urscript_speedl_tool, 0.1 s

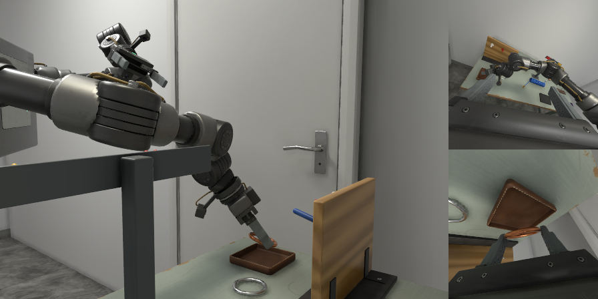R 91 290 857, 58 81 8, -12 0 99, 69. L -205 -93 993, 54 39 -74, -67 -33 -66, 110. Camera 1151, 0 10 99, 100 0 0

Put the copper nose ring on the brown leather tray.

speedl(in_tool([0.063, 0.001, 0.070, 0.00, 0.00, 0.00]), a=5) # right
rq_move(146) # right
speedl(in_tool([0.000, 0.000, 0.000, 0.00, 0.00, 0.00]), a=5) # left
rq_move(0) # left
